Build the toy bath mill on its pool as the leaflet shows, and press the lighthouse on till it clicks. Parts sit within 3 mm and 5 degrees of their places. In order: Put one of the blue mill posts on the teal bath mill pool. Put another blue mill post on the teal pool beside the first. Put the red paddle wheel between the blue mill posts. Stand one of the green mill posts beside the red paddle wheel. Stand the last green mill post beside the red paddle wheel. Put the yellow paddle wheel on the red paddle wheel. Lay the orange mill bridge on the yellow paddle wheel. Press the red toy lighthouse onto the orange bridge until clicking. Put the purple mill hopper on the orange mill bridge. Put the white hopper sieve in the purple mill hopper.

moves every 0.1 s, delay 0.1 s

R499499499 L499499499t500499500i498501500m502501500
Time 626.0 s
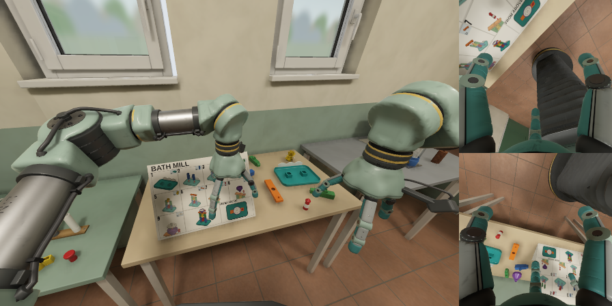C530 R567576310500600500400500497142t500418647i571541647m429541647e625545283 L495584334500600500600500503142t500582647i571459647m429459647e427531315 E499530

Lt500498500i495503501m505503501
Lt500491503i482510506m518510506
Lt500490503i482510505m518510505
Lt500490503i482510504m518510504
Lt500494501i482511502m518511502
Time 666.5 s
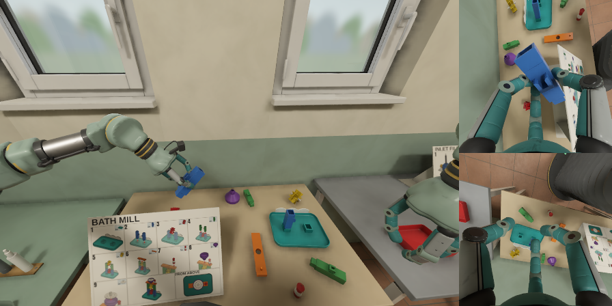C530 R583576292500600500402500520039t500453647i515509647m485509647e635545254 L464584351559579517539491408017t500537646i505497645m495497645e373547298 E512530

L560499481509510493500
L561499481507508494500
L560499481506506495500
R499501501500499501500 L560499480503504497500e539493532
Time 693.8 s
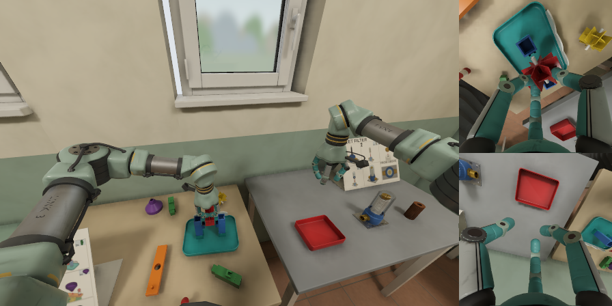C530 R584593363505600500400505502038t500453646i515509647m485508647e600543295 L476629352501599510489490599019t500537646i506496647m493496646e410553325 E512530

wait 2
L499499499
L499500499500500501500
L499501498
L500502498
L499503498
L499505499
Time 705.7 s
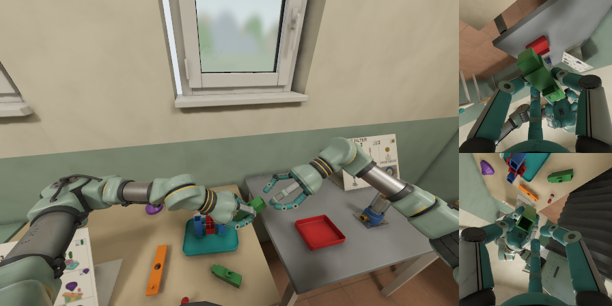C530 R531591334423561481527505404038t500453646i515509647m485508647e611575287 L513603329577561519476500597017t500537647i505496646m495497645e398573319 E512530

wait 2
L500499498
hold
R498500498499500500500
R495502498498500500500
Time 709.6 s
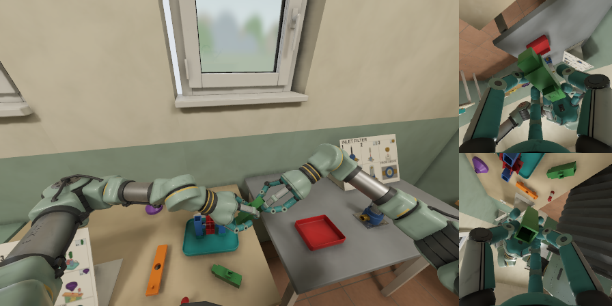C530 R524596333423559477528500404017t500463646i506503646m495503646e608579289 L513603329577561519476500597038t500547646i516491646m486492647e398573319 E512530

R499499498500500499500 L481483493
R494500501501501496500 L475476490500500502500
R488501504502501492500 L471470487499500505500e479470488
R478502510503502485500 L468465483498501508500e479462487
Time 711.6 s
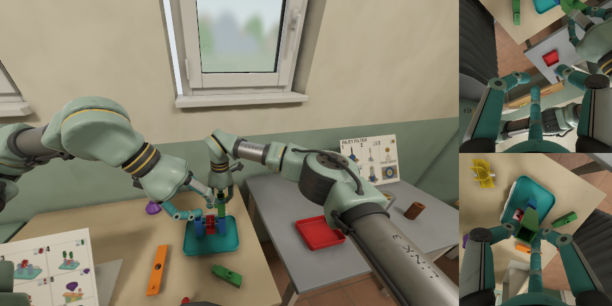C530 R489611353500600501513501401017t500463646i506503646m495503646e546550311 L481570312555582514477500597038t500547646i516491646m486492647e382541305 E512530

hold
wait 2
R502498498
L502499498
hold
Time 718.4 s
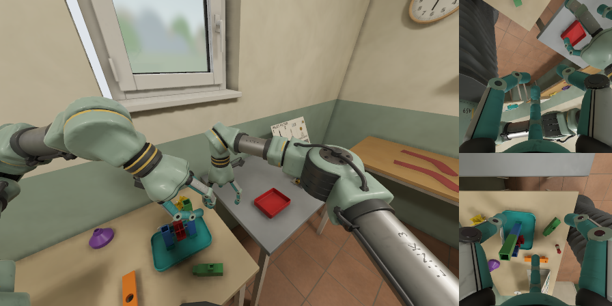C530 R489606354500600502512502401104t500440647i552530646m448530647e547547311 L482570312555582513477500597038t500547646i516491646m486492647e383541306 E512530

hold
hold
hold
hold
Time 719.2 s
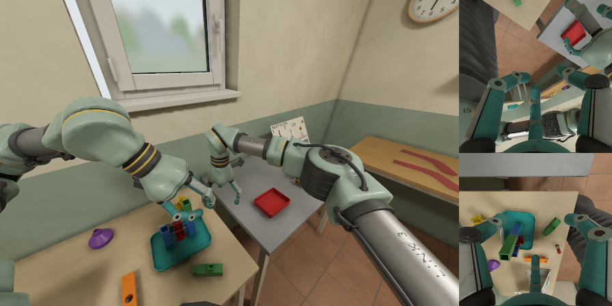C530 R489606353500600502512502401104t500440647i552530646m448530647e546547311 L481570312555582514477500597038t500547646i516491646m486492647e382541305 E512530

R506496493
R511492488
R520486479
R528480471 L501500498
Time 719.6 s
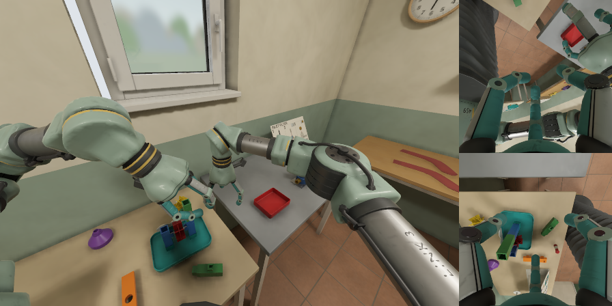C530 R491605351500600502512502401104t500440647i552530646m448530647e549546310 L481570312555582514477500597038t500547646i516491646m486492647e382541305 E512530

R536476464 L503505498500500503500
R541473460 L505513499500501507500
R543472458 L508526500499502514500
R543472457 L511538501499502519500
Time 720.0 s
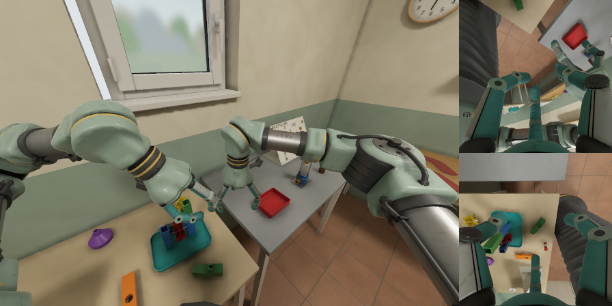C530 R504596339500600503512503401104t500440647i552530646m448530647e566541308 L482574312551585513477499597038t500547646i516491646m486492647e384540307 E512530

R542472458 L514549501499502524500
R543471458 L516556501499503527500
R543471458 L516559501498503529500
R543471457 L516561501498503530500e578500533
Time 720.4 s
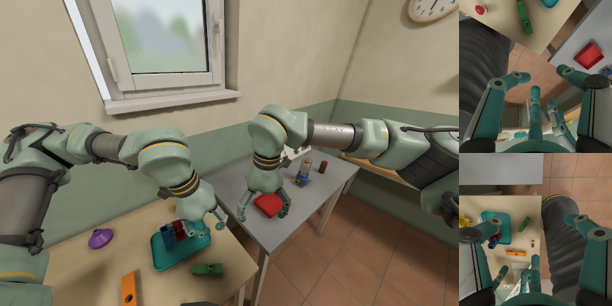C530 R521585322500600503512503401104t500440647i552530646m448530647e588532299 L486596313518598509483494598038t500547646i516491646m485492647e407538322 E512530

R542472457 L516561502498503529500
R541472457e540490470 L516561502498503529500
R538474461 L515561501497503529500
R534477465 L515562501496503529500
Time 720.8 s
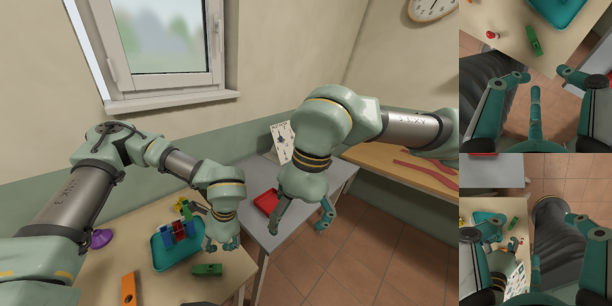C530 R534576308499600503512503401104t500440647i552530646m448530647e600528291 L490616314486599505488493599038t500547646i516491646m485492647e429540330 E512530

R525482473 L515562502495503529500
R517487481 L515562502495503528500
R508493490 L512560502495503527500
L508558502496502524500
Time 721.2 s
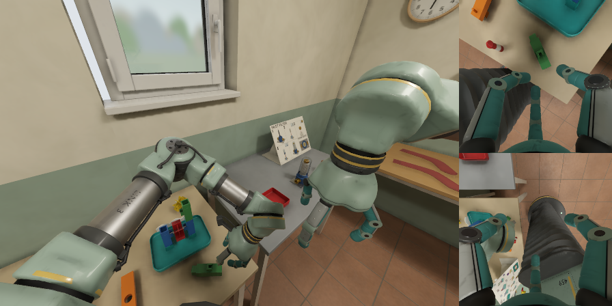C530 R544570299499600502512502401104t500440647i552530646m448530647e610525281 L495642315447585499494497600038t500547646i516491646m485492647e467556330 E512530

L502550502497502519500
L497540501498502513500e531538485
R497498499 L493526500499501507500e512530492
L492515499e499521498
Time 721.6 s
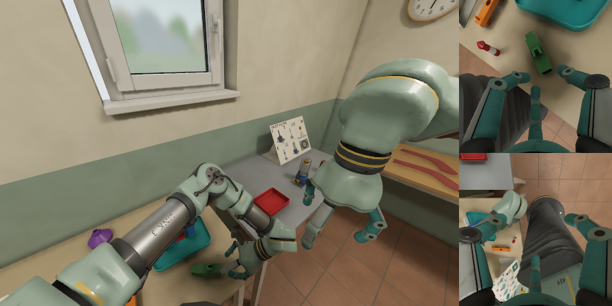C530 R544570299500600502512502401104t500440647i552530646m448530647e610525281 L495657315431573498497500600038t500547646i516491646m485492647e480568325 E512530

L494506499e497511500
L497502499e499505500
Le500502500
L499499499500500500500
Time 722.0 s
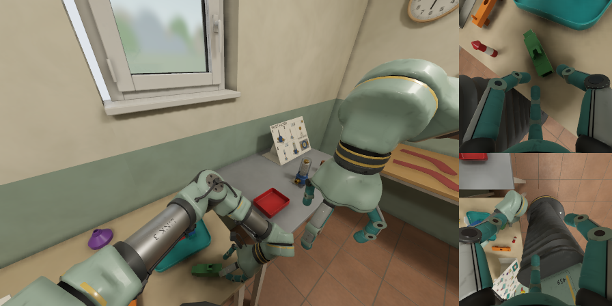C530 R544570299500600502512502401104t500440647i552530646m448530647e610525281 L493660315431572498497500600038t500547646i516491646m485492647e480573324 E512530

hold
hold
hold
hold
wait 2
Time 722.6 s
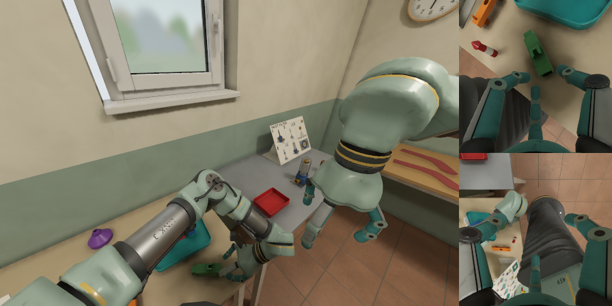C530 R544570299500600502512502401104t500440647i552530646m448530647e610525281 L493659315430572498497500600038t500547646i516491646m485492647e480573325 E512530

R497499499 L498499500
R496499499 L497499500
hold
hold
hold
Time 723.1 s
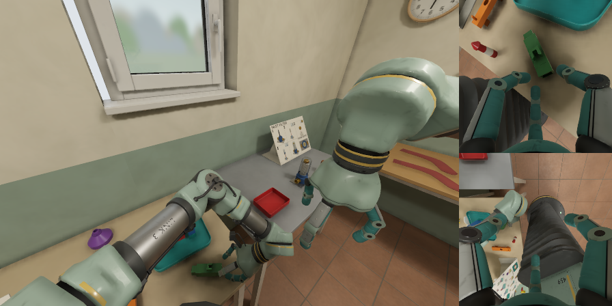C530 R543570299500600502512502401104t500440647i552530646m448530647e609525281 L493659316430572498497500600038t500547646i516491646m485492647e479573325 E512530

R499499499
hold
L498500499
L496501499
L492504499
L490506500
L488508500
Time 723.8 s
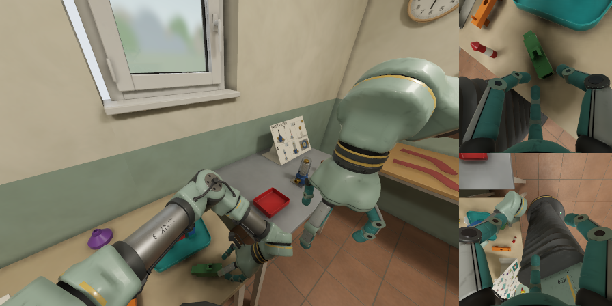C530 R543570299500600502512502401104t500440647i552530646m448530647e609525281 L491660315430572498497500600038t500547646i516491646m485492647e478574325 E512530

L486510500501501500500
L486510499
L488509499
L491506499
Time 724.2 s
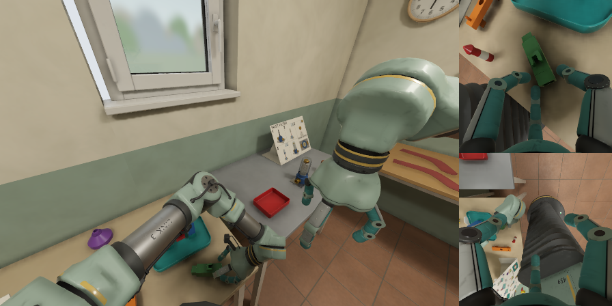C530 R543570299500600502512502401104t500440647i552530646m448530647e609525281 L487664316430572499497499600038t500547646i516491646m485492647e475576326 E512530

L494504499
L496502499
hold
hold
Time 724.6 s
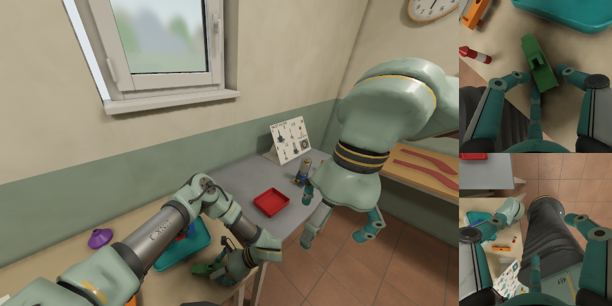C530 R543570299500600502512502401104t500440647i552530646m448530647e609525281 L485666316430572499498499600038t500547646i516491646m485492647e474577326 E512530

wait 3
Lt500495500i496502500m505503500
hold
Lt500495500i496502500
Lt500495500i496503500m505503500
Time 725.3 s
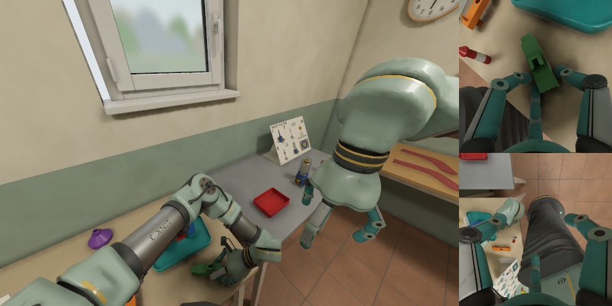C530 R543570299500600502512502401104t500440647i552530646m448530647e609525281 L485666316430572499498499600031t500543646i513492647m489494647e474577326 E512530

Lt500495500i496503500m505503500
Lt500495500i496503500m505503500
L499495500t500501500i495503500m505503499
L499490500t500501500i495503500
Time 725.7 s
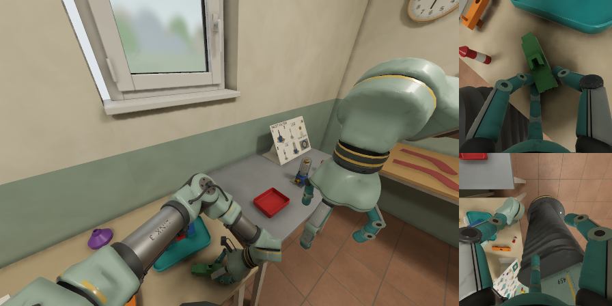C530 R543570299500600502512502401104t500440647i552530646m448530647e609525281 L485666316430572499498499600022t500539647i509495647m493495648e474577326 E512530

L498482500499500500500t500499500i497502500m502502499
L497475500498501500500t500490498i490505494m511507493
L494468502493505499500t500481495i482510486m520512485
L491464504488510498500t500476492i476513479m527515478
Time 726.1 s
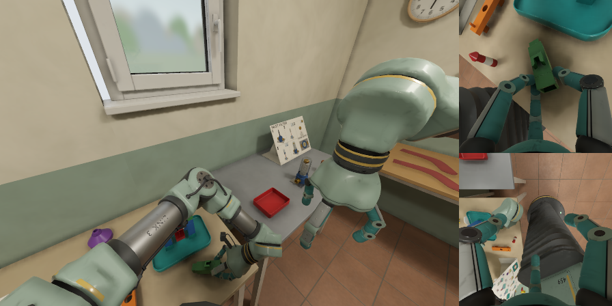C530 R543570299500600502512502401104t500440647i552530646m448530647e609525281 L484658316431572498500503600018t500539646i506497647m495497647e472570328 E512530

L485461507481516498500m526515479
L481460509475521497500i477513481
L478460512471524497500t500478493
L477460513469526496500
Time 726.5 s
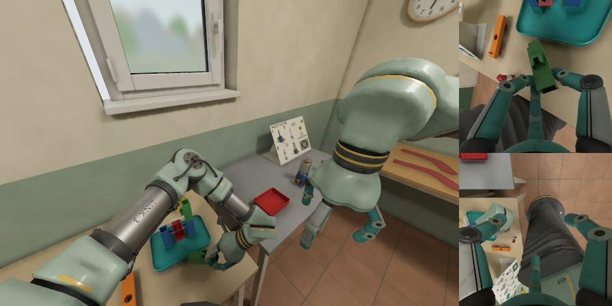C530 R543570299500600502512502401104t500440647i552530646m448530647e609525281 L480646319432573494520526595017t500538646i506498646m495497646e467560330 E512530

L477460513468527495500
L477460512468528494500
L476461512468528494500
L476461512469528493500
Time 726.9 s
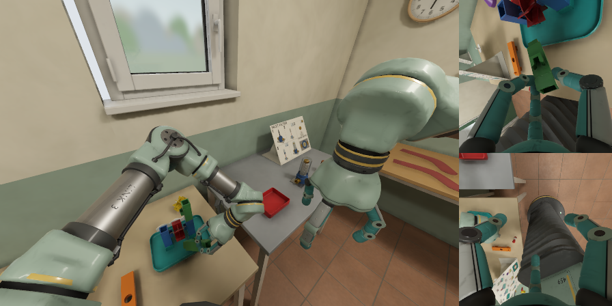C530 R543570299500600502512502401104t500440647i552530646m448530647e610525281 L470630324435575487555558560017t500538646i506498646m496497646e454541330 E512530

L476460512469528493500
L476460513469528492500e474470493
L475463513469528491500e471479494
L474467515469528490500e470483494
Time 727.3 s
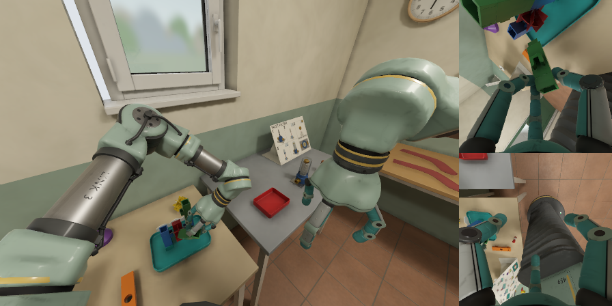C530 R543570299500600502512502401104t500440647i552530646m448530647e610525281 L463617329436575481573566518017t500538646i506498646m496497646e447532329 E512530

L471475516470529489500e469491495
L467481518470529489500e469497496
L463489520471529488500e465507498
L461494522471529488500e467509498
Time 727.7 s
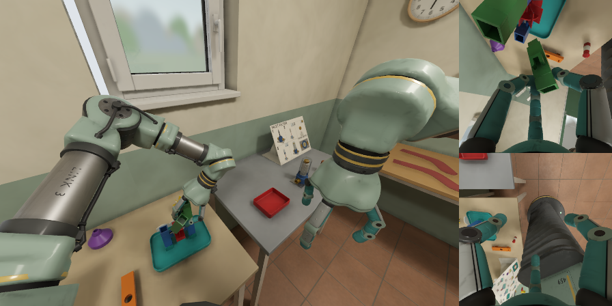C530 R543570299500600502512502401104t500440647i552530646m448530647e610525281 L451608336440575474578549461017t500538646i506498646m496497646e431527326 E512530

L460499522471529487500e470513499
L460500521472528487500e474514499
L465503519475525488500e480513499
L471505516480521490500e486514500
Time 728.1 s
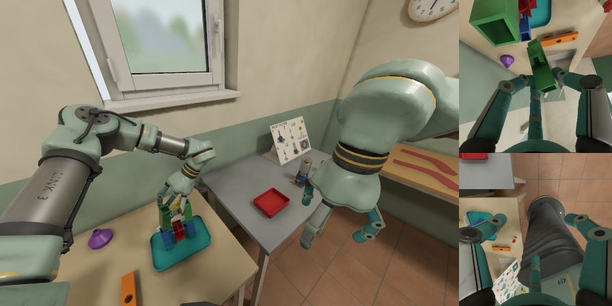C530 R544570299500600502512502401104t500440647i552530646m448530647e610525281 L438609343442575469566520428017t500538646i506498646m496497646e422531325 E512530

L480508511486515493500e493514502
L488510506491509495500e498512503
L494510502495505498500
L498508500
